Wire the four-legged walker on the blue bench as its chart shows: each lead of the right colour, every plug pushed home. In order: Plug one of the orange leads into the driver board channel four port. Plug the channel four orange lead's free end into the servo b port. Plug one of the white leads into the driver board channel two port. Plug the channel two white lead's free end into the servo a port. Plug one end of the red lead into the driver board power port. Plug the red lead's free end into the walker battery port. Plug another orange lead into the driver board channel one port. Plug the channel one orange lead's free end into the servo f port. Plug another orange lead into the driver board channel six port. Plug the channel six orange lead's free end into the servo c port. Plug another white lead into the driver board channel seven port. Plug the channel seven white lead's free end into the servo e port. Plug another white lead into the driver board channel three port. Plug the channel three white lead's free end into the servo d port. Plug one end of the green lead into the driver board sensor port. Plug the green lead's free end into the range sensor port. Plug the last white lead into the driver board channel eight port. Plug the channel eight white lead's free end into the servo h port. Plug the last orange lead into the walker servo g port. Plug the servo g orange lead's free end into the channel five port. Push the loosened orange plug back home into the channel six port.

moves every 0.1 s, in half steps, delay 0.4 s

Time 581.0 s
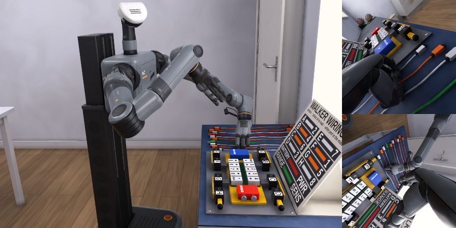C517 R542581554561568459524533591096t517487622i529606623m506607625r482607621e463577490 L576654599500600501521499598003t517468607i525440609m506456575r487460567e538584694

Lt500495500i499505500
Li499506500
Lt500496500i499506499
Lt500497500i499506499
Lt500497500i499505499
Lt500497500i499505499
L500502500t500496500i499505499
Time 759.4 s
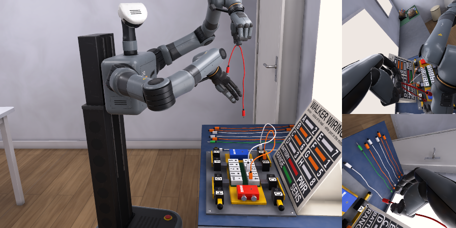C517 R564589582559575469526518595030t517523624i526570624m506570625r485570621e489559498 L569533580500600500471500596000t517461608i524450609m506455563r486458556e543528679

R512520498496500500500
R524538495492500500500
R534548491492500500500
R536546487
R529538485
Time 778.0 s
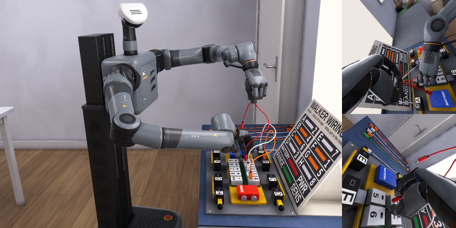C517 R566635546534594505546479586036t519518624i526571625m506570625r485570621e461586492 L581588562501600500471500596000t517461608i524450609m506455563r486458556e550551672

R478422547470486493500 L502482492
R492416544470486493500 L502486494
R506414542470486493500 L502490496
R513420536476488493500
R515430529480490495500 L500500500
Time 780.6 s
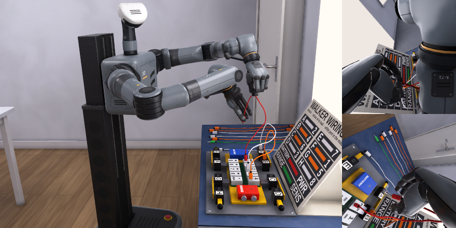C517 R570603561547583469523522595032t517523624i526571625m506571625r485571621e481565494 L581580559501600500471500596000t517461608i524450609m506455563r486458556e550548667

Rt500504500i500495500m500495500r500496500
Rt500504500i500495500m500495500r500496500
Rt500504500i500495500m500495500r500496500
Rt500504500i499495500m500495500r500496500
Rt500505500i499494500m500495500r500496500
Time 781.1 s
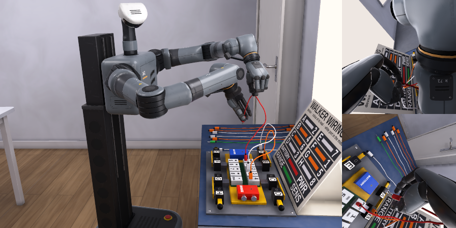C517 R570603561544583466522526594017t517530624i525563625m506563625r486563621e483564495 L581580559501600500471500596000t517461608i524450609m506455563r486458556e550548667

Rt500500499i500497500m500494500r500496500
Rt501506498i500496498m500498499r501493500
Rt502519493i499490496m500496497
Rt504530487i499485493m500494495
Rt504531486i499484493m500491495
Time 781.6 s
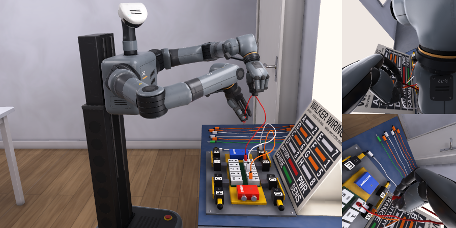C517 R570603561545583466522526594006t517534624i524557626m506556625r487557621e483564495 L581580559501600500471500596000t517461608i524450609m506455563r486458556e550548667

Ri499483492m500489494
Rt505527488m500487494
Ri499485493
hold
hold
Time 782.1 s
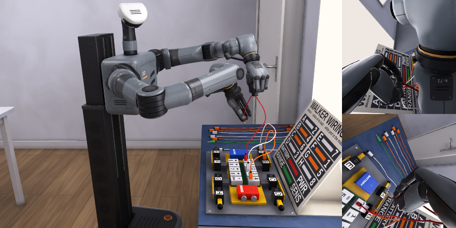C517 R570603561545583466522526594001t516538622i524554624m506558625r487550621e483564495 L581580559501600500471500596000t517461608i524450609m506455563r486458556e550548667

hold
Lt501490495i499508494m500501501r500500501
Lt500498497i500499497m500501505r500501505
Lt500506499i501490499m500501507
Lt500509500i501488500m500502508r500503507
Lt500509501m500500507r500501507
Rt505526488m500486492
hold
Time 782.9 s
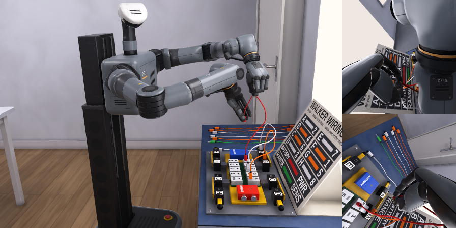C517 R570603561544583466522526594001t516539622i524554624m506558625r487550621e483564495 L581580559501600500471500596000t517461607i524448608m506456566r487458559e550548667

hold
hold
hold
R500502500504502500500
R498506502510506496500
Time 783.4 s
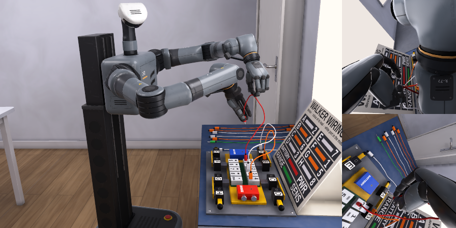C517 R570603561544583466522526594000t516539622i524554624m506558625r487550621e483564495 L581580559501600500471500596007t517470608i525437609m506456574r487460567e550547667

R496510502518508493500 L499504514500504500500
R496512502524510491500 L497512538500508500500e497502538
R496514504528510491500 L496518562500512500500
R496516506530512489500 L495522578500516500500
R496522506530512489500 L495526588500518502500
R496528504530512489500 L496530594500520502500
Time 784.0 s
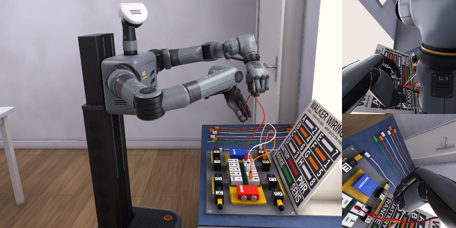C517 R570605562545584471526518595000t516539622i524554624m506558625r487550621e480566494 L581580560501600500472500596007t517470608i525437609m506456575r487459567e550548668

R496548502526510491500 L496532596500522500500
R496574502518508493500 L494534596502522500500e471508571
R498582502510504496500 L495542592502520502500e467504567
R500574500504502498500 L497550588502518502500
R500560500 L497562580502516502500
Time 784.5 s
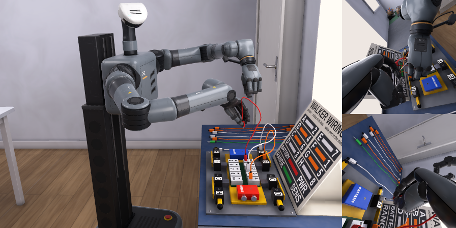C517 R569610564551585490537489592000t516539622i524554624m506558625r487550621e470573491 L580587581500600499487501599007t517470608i525437609m506456575r487459567e546552688

R500546500 L497572570500512502500
R500528500 L498580560500510500500
R498512500i499486494m500485492 L500586550502508500500
L501592538
L501598528500502500500e490530508
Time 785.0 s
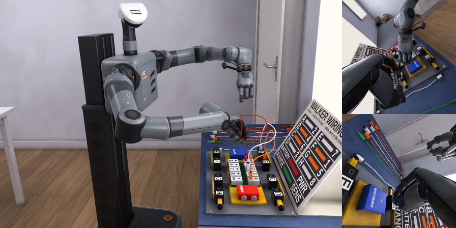C517 R568629565554584496540479589000t516539622i524554624m506558625r487550621e465583492 L578600606500600500505500600007t517470608i525437609m506456575r487459567e537556706

L501598522e494532502
L503596520e496536498
L501588516e498532496
L501576514
L500562512
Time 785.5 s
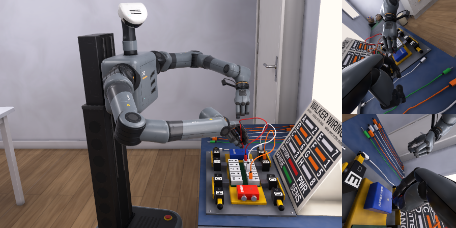C517 R568633565554584495540479589000t516539622i524553624m506558625r487550621e465585493 L578625619500600500511500599007t517470608i525437609m506456575r487459567e532563713

L500548510
L500528506
Rt506525489 L500510502
hold
hold
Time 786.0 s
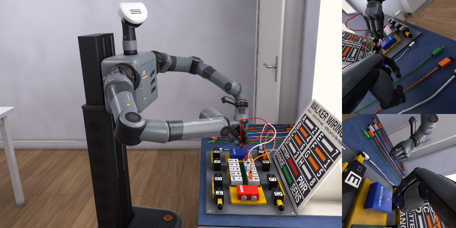C517 R568633565554584495540479589000t516539622i524553624m506558625r487550621e465585493 L579647623500600500512500599007t517470608i525437609m506456575r487459567e531572712

hold
hold
hold
R502502500498500508500 L502500500
R502506500499502516500 L502504500
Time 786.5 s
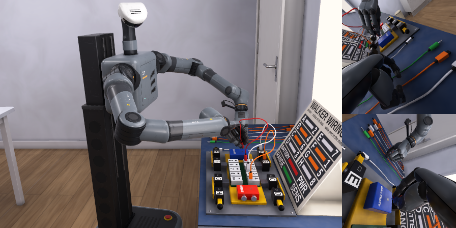C517 R568633565554584495540479589000t517538623i524554624m506557624r487550621e465585493 L579651624500600500512500599007t517470608i525437609m506456575r487459567e531574712

R502508502497502518500t502519492i499490495m500487493 L502506500
R502508502497502516500t501516494i499491497m500488494 L500508500
R502508500498502510500 L500508500
R500508500 L500508500
R498508500 L500508498
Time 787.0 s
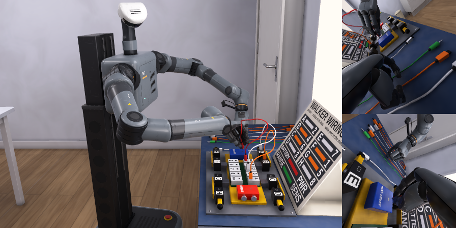C517 R568634564549587494542482589000t518539623i524554624m506556624r487550621e467585494 L579651624500600500512500599007t517470608i525437609m506456575r487459567e531574711

R500508500t500518493i500495497 L498508500
R500510500t501521491i500493496m500488493
R500512500t501524490i499491496m500487493
R500512500t502526488i499490496 L502502500
R500512498m500486493
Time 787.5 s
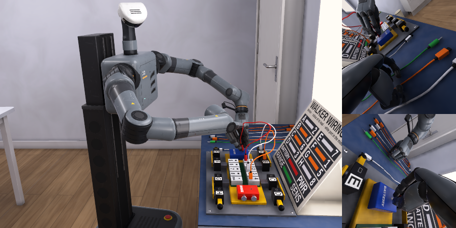C517 R568636565542590492544487589000t518538623i524551624m506556624r487550621e470585494 L579654624500600500512500599007t517470608i525437609m506456575r487459567e531575711

Ri499490495
Rt501525488 Lt500499500
hold
hold
hold
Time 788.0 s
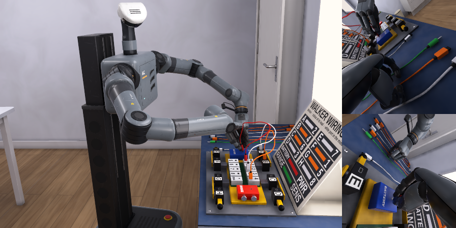C517 R568636565542590492544487589000t518539623i524551623m506556624r487550621e470585495 L579654624500600500512500599007t517470608i525437609m506456575r487459567e531576711

L504502500
hold
hold
hold
R500484498 L502482498t500504501i500497500
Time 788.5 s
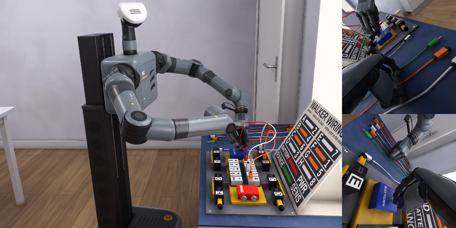C517 R568636565542590493544487589000t518539622i524551623m506557624r487550621e470585495 L579654624500600500512500599007t517470607i525437609m506456575r487459567e531576711

R500458498498498500500 L502460498
R502438496490494496500t500524489i499491496m500484491 L500438498t500503500
R498434492482490493500 L498424496e502458510
R498434488476488489500e508452488 L502410490e504456506
R499438484469486487500 L505404486
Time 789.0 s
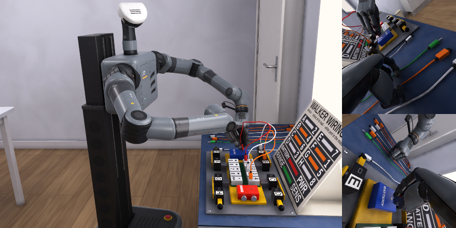C517 R568635564542591492544487589000t518539622i524551623m506557624r487550621e470584494 L579653624500600500511500599007t517470608i525437609m506456575r487459567e531575711

R499438484469486487500 L505400484
R497440486471486487500 L503400482
R498448488474488489500 L503400482
R500462490480490493500 L505402478500498500500e512464490
R500480494490494496500 L507404468500496500500
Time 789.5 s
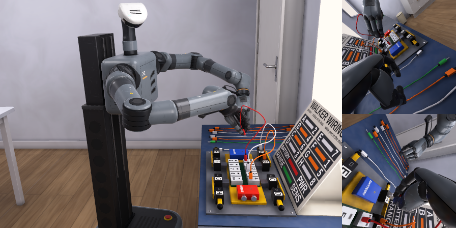C517 R569616561552583478534503594000t517539622i524551623m506557624r487550621e471573491 L580628621500600500511500599011t517473608i526434609m506456575r487459567e531565713

R500494498 L506408458500494502500
L504414448500490502500
L504420438500488500500
L505428430500486500500
L505436428500484500500
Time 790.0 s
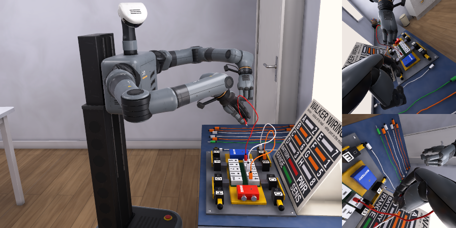C517 R569605558560574470526518595000t517539622i524551623m506557624r487550621e472566490 L581601614500600500509500600011t517473608i526434609m506456575r487459567e534556711

L504448434500486500500e524472449
L504456442500488500500
L502464454500490500500
L501474468500494498500
L501486484498496498500
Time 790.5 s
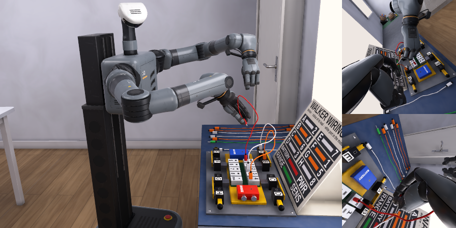C517 R569605558560574470526518595000t517539622i524551623m506557624r487550621e472566490 L583581596500600501496499600011t517473608i526434609m506456575r487459567e542551698

hold
Rt499524489i499492497m500483491
hold
hold
hold
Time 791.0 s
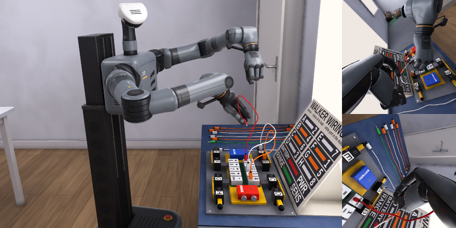C517 R569605558560574470526518595000t517539622i524551623m506557624r487550621e472566490 L584574587500600500489500599011t517473608i526434609m506456575r487459567e546546689

L498500500
hold
Ri500495497m500481489 L498498500
hold
hold
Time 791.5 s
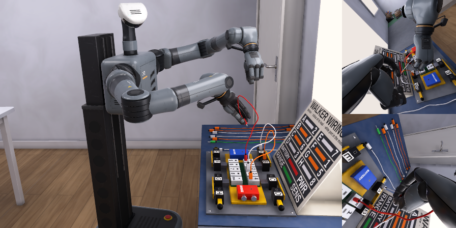C517 R569605558560574470526518595000t516539622i524550623m506558625r487550621e472566490 L584574587500600500489500599011t517473608i526434609m506456575r487459567e545546689

L500500500
R494496502500500504500i500497499
R486490505501500516500
R478486507503500526500
R474484509503500532500t502524489i501500500m500480488
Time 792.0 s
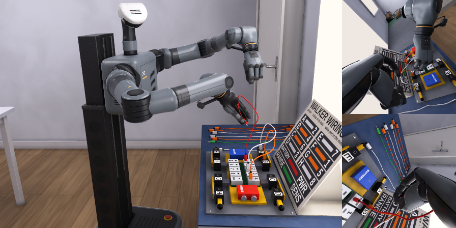C517 R569605558560574470526518595000t515539622i524549622m506558625r487550621e472566490 L583573587500600500489500599011t517473608i526434609m506456575r487459567e545546689

R472482509503500534500
R472482509503500536500t503523490i499492496m500482490
R472484509503500536500
R472484509503500536500
R474484509503502532500
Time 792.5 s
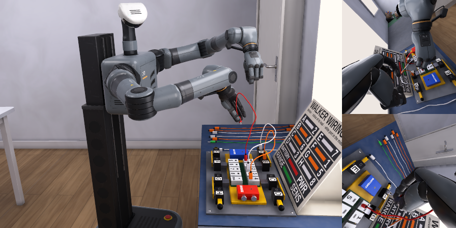C517 R563603559544585471522521595000t515540622i524547621m506559625r487550621e475564491 L583574587500600500489500599011t517473608i526434609m506456575r487459567e545546689

R480486507503502526500t503520492i500496498m500483491
R486492505503500518500t502514494i500499499m500485492
hold
Rt503515494
Ri500499500
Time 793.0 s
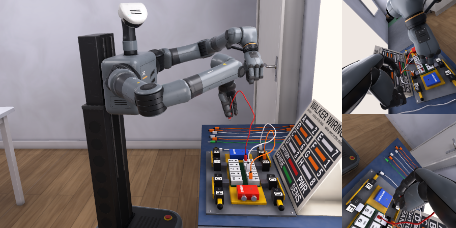C517 R555599562514595474516524596000t515539622i523545620m506559625r487550621e483563495 L583574587500600500489500599011t517473608i526434609m506456575r487459567e545546689

hold
L500500498498502502500
L500500492494506506500
L499500484492508510500
L499502478489510514500
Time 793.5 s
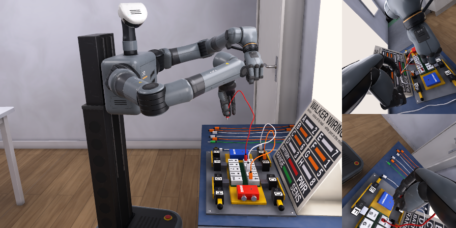C517 R553598562509596474514524596000t514538622i523545620m506558624r487550621e484562496 L583574587500600500489500599011t517473608i526434609m506456575r487459567e545546689

L501502474485514517500
L501502472483516521500
Rt504516495 L499502470483518523500
L499502468483518521500
L501504468483516521500
